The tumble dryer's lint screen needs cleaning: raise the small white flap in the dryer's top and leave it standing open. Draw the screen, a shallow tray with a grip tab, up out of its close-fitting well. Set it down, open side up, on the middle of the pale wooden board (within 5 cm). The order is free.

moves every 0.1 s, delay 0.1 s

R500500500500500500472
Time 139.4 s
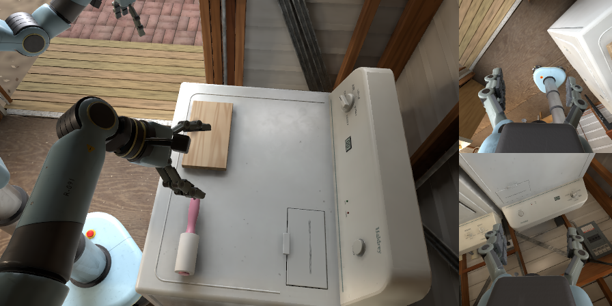C559 R489645333565574519512466593104e442599243 L416696492500600500566500425104e359665442

R502503499502503501500
R505509499506508501500
R510517498512514502500
R514523498516518503500
R518529497520523504500e508559500 L500499499
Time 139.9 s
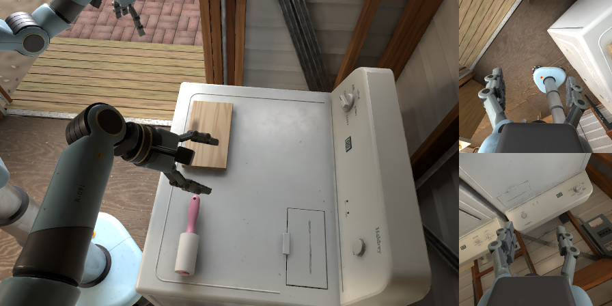C559 R492651333565574518529454584076e445610243 L416697492500600500566500425104e359665442

R520533495522526505500e504546501 Le500500500
R520535495525529505500e501540501 Le500500501
R520535495525529504500e497544501
R520535495525529504500
R521536494525529504500
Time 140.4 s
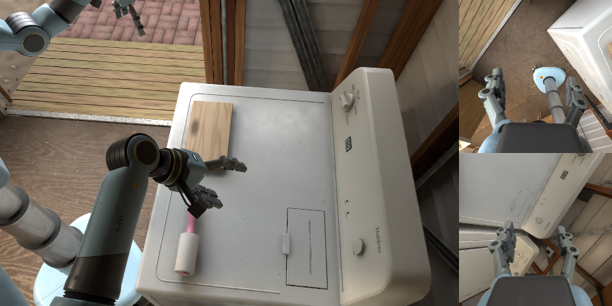C559 R503669331567573516564433537076e445635245 L416696492500600500566500425104e359665442

R521537494526529503500
R520537494525529503500
R519536494525529503500
R520536494525529503500
R520536494525530502500
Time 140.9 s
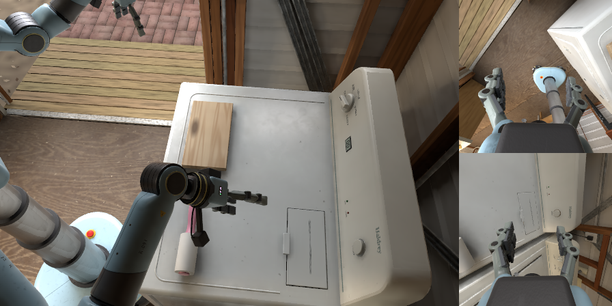C559 R514687328569572514572437471076e438659251 L416696492500600500566500425104e359665442

R520536495525530502500
R519536495525530502500
R520536495524530502500
R520537495524530502500
R520537496524530501500
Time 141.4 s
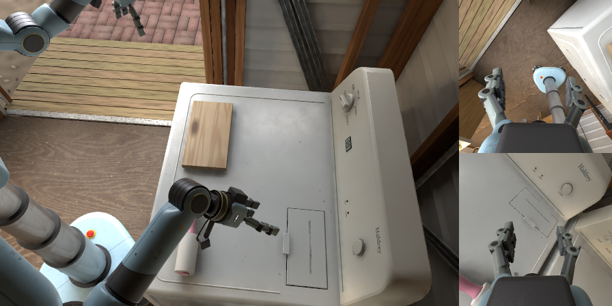C559 R524706326570571507545465418076e432677263 L416696492500600500566500425104e359665442

R519537495523531501500
R519536495523531501500
R518534496522529502500
R517532497520527501500
R514526497516522501500
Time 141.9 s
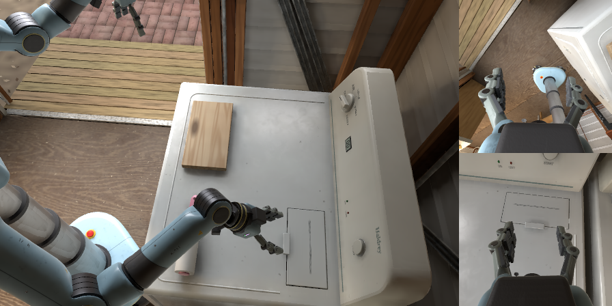C559 R534724324568573499497502400076e431686277 L416696492500600500566500425104e359665442

R510520498513517500500
R506511498508511500500
hold
hold
hold
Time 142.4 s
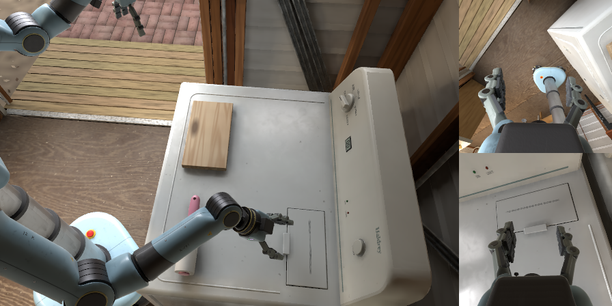C559 R536730323567574496480514403076e432687282 L416696492500600500566500425104e359665442

R500499500
hold
R500499500
R500498500
hold
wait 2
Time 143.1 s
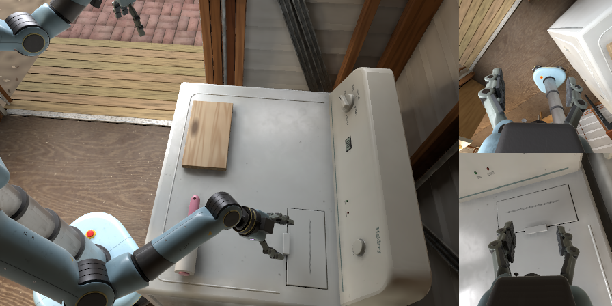C559 R537730323567574496480513403076e432687282 L416696492500600500566500425104e359665442

R504508500501500500497
R508516500500500500497
R509520499500500500500
R507518499
R504515500
R501511500
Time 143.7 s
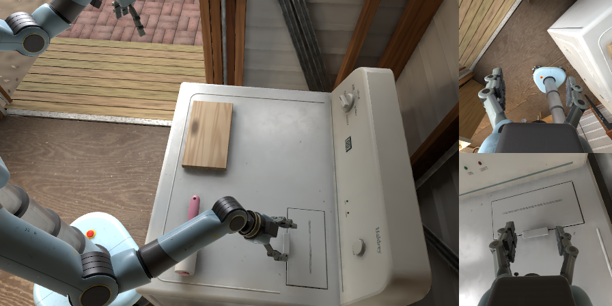C559 R540738323567574497480514403073e433688287 L416696492500600500566500425104e359665442

R500505500
hold
R500500500
R500500499500500500475
hold
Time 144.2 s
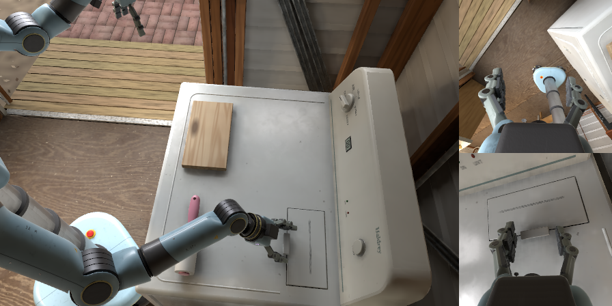C559 R540740323567574497480514403073e433688288 L416696492500600500566500425104e359665442

hold
hold
hold
R499499498 L499499499
hold
hold
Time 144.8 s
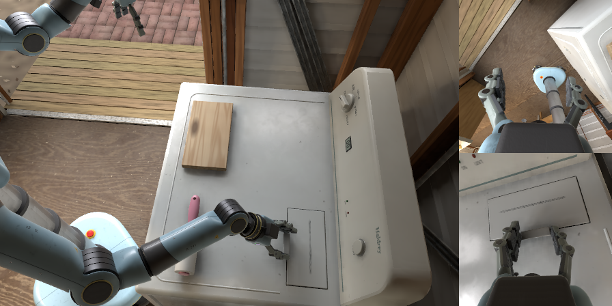C559 R541740324567574497480514403058e433688288 L416696492500600500566500425104e359665442

R500493499
R501486500
R504475499500500499500
R507469499500500497500
R513463498500500496500
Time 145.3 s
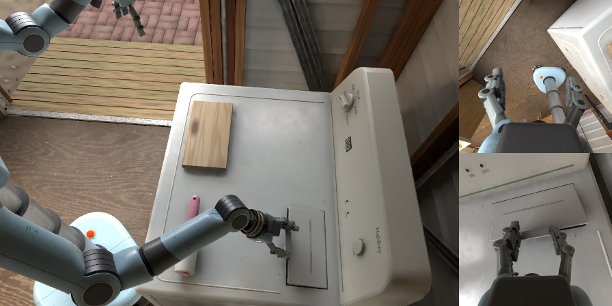C559 R542732324567574496480513403058e434686286 L416696492500600500566500425104e359665442

R519463497500500496500 L500500500
R527464497
R531468496501500497500
R536474496501500496500
R537480496501500496500
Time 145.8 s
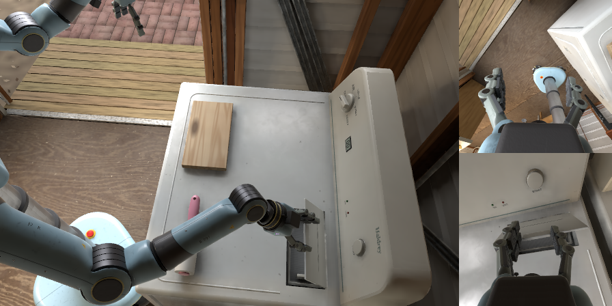C559 R555715323571570496480514403057e444679290 L416696492500600500566500425104e359665442

R536487496500500497500
R533492496500500497500
R528497497500499497500
R522499497500500497500
R516501498
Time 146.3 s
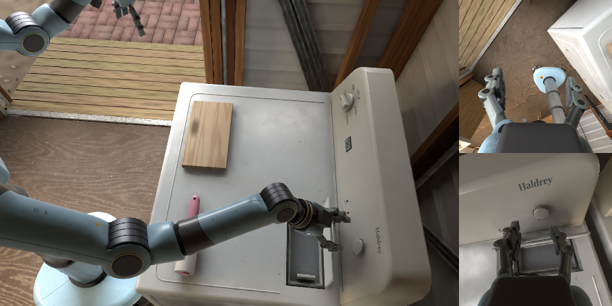C559 R571711322573568496481514403057e453670300 L416697492500600500566500425104e359665442

R511501499501500498500
R506501499
R503501499
hold
hold
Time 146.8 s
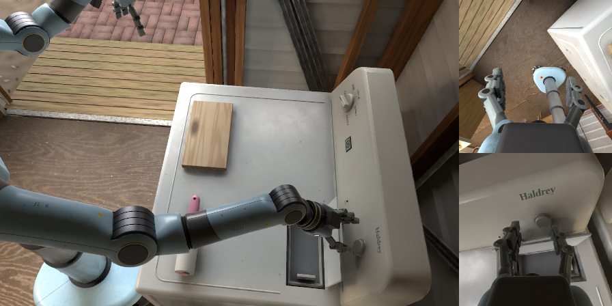C559 R574712321575567496481515403057e455667303 L416697492500600500566500425104e359665442

hold
R500499500500500500500
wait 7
R499499500500500500517
hold
hold
hold
hold
hold
hold
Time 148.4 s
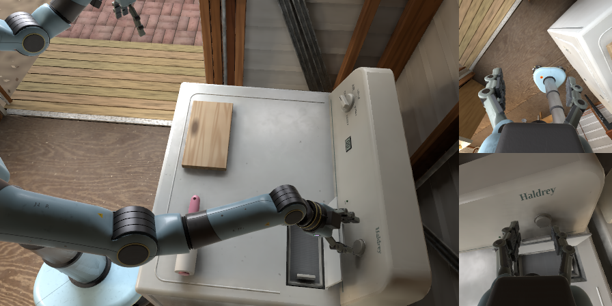C559 R574712322575567496482515403070e455667303 L416697492500600500566500425104e359665442

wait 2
R500499500
R498497500501500500500
R488492501
R476491501499499500500
R465504503496497502500
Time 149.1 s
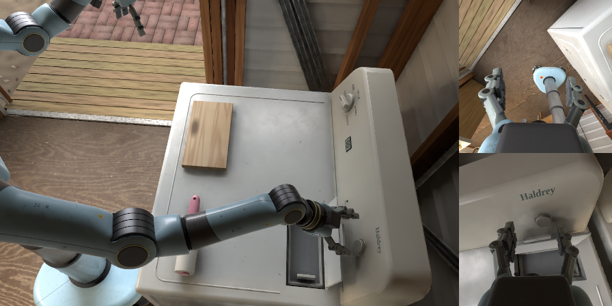C559 R572710322574567496481515403074e452671298 L416697492500600500566500425104e359665442

R461520504494495503500
R461531505492494504500
R464533505492493504500
R470528504493494504500
R477521502495496503500 L499499499
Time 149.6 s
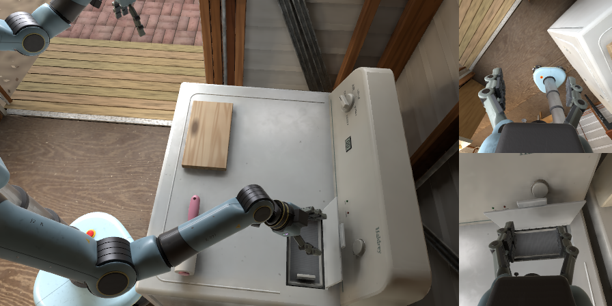C559 R553721323572570495490503401074e441682289 L416697492500600500566500425104e359665442

R487511501
hold
hold
R500501498500500501460
R500505488500500502460
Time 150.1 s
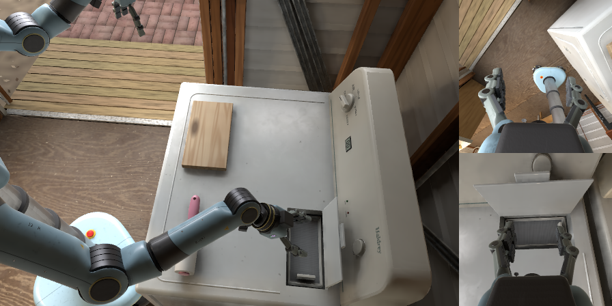C559 R549725324570571495492500400074e439684289 L416696492500600500566500425104e359665442

R501510475500500503460
R502517463501500505460
R502521459501500506468
R503523464501500506500
R503523475500499504500
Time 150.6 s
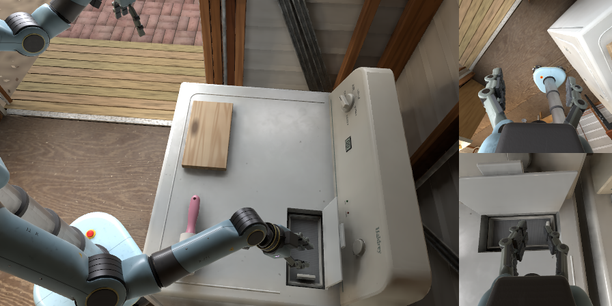C559 R550732309565576495492500400022e440680281 L416696492500600500566500425104e359665442

R504523486500499502500
R503524494
R503520499
R502514500
R501507501
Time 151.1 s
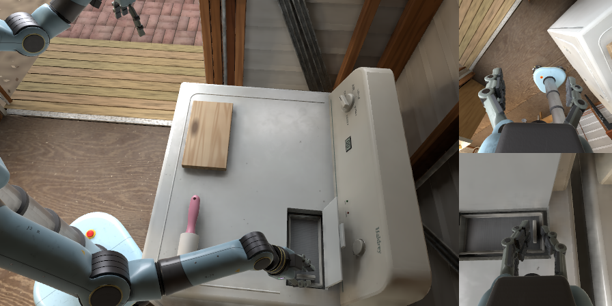C559 R553744304563578496493500400022e442679286 L416696492500600500566500425104e359665442

hold
hold
hold
hold
R499499500500501500478
hold
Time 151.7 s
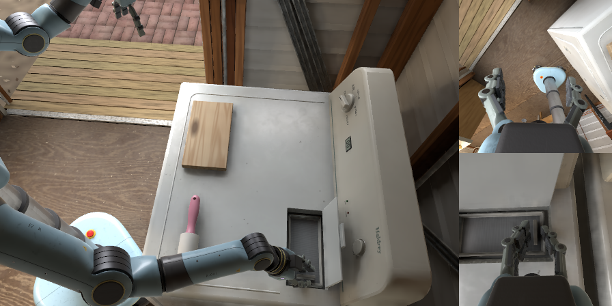C559 R553745304563578495493500400020e442679286 L416696492500600500566500425104e359665442

R500500500500500500500
hold
hold
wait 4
R498487500
R498474500
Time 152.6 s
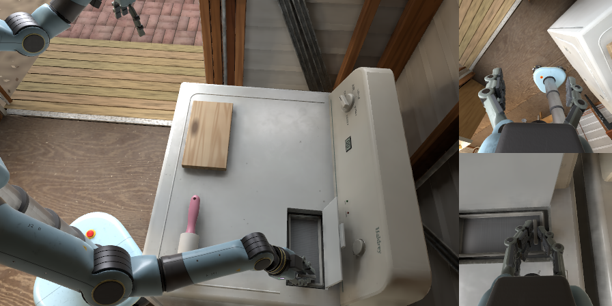C559 R553745304563578495493500400008e442679286 L416696492500600500566500425104e359665442

R498464501
R496464503
R493466508500499500500
R488470516501498500500
R480479530501495500500
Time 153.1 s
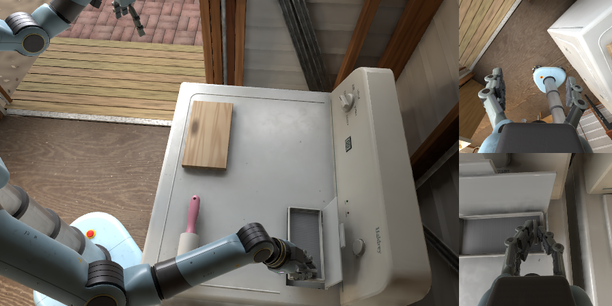C559 R550729306563578495493499400008e441678277 L416696492500600500566500425104e359665442

R474486542500492500500
R469493549500491500500
R468496552500490500500
R467498552501490500500
R467497552501491500500
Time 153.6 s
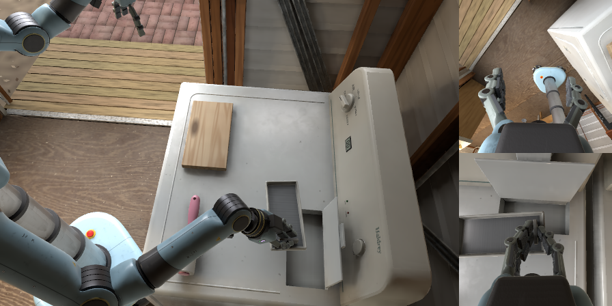C559 R536723327563578504507499400008e434685280 L416696492500600500566500425104e359665442

R467497552500491500500
R467497552500491500500
R467497552501491500500
R467497552501491501500
R468497551500490501500
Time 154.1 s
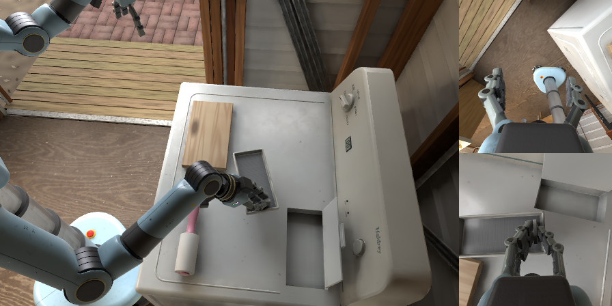C559 R519722352562577514522500402008e423695295 L416696492500600500566500425104e359665442

R468497551500491500500
R467498551500491500500
R467497551501491500500
R468498550501491500500
R470501546501492500500
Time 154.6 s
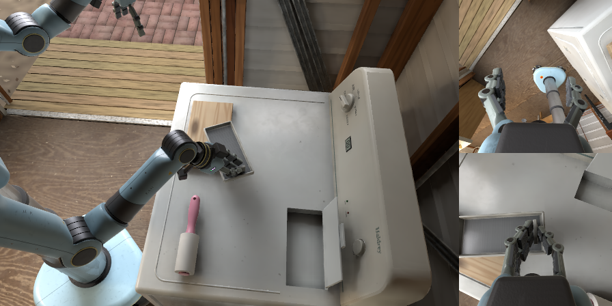C559 R502721377558578523537499407008e410700315 L416696492500600500566500425104e359665442

R475511538500494500500
R481519528
R487522518
R491519511501499500500
R495511505
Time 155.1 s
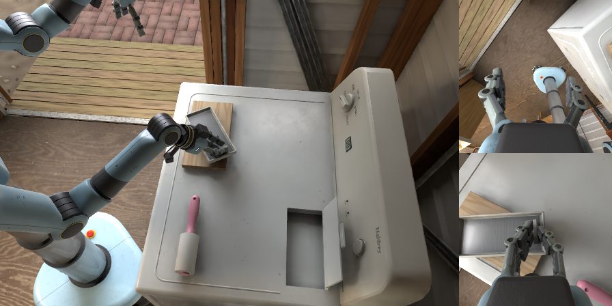C559 R491728392557578527543499410008e400701326 L416696492500600500566500425104e359665442

hold
hold
hold
R500500500
R500501500
R500503500
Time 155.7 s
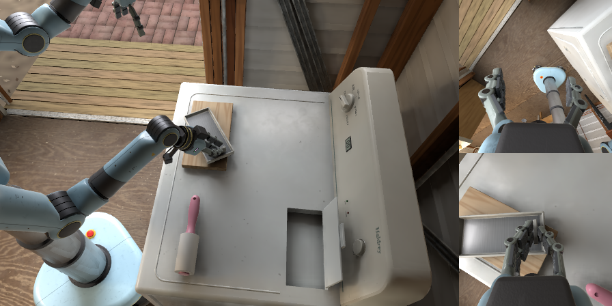C559 R490730393557578528544500410008e399701326 L416696492500600500566500425104e359665442

R500504499
R499504499
R499504499
R499505500
R500499500
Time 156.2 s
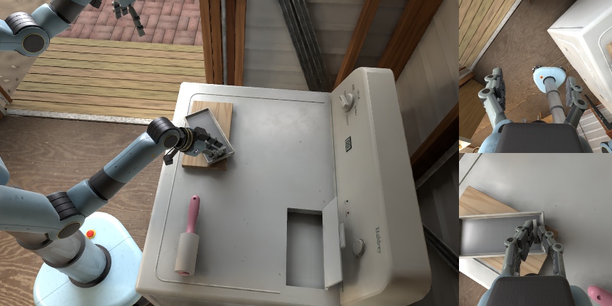C559 R490731393557577528544500410008e399701325 L416696492500600500566500425104e359665442

hold
R500500500
hold
hold
hold
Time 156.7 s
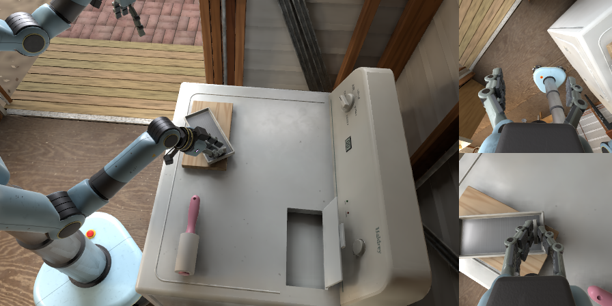C559 R490731393557577528544500410008e399701325 L416696492500600500566500425104e359665442

R500500500500500500514
hold
hold
hold
R499496500
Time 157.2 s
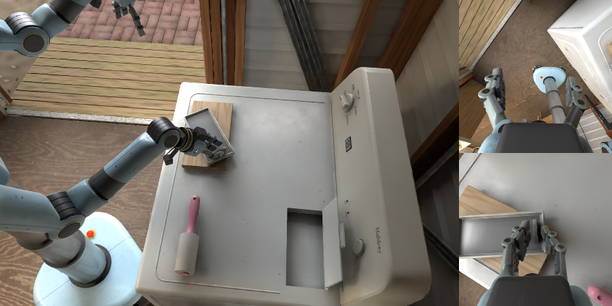C559 R490732393557577528544500410022e399701325 L416696492500600500566500425104e359665442

R500485500
R502472501500500500540
R508462506500500500540
R514460511500500501540
R517463514500500501534
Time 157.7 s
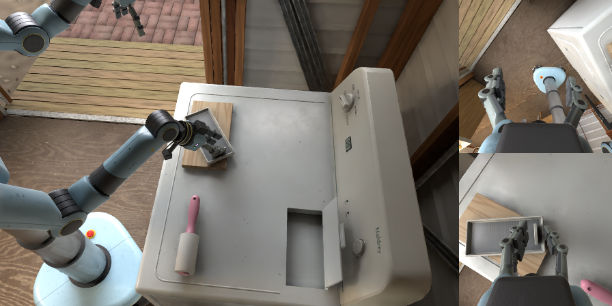C559 R492720395557577528544500410043e404698330 L416696492500600500566500425104e359665442

R515470512
R509482507
R503492502
hold
hold
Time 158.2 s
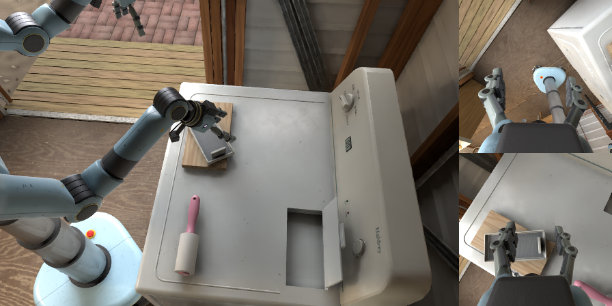C559 R497710399556578528544500410070e410695334 L416696492500600500566500425104e359665442

hold
hold
hold
R499500499
hold
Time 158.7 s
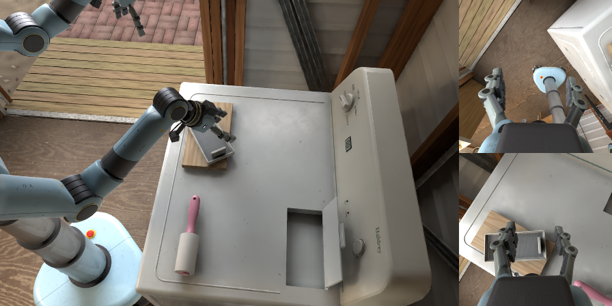C559 R497710399556578528544500410070e409695334 L416696492500600500566500425104e359665442

R499500500
hold
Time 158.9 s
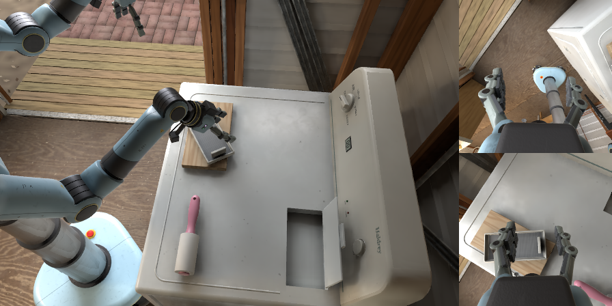C559 R497710399556578528544500410070e409695334 L416696492500600500566500425104e359665442

hold
hold
hold
hold
hold
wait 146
done
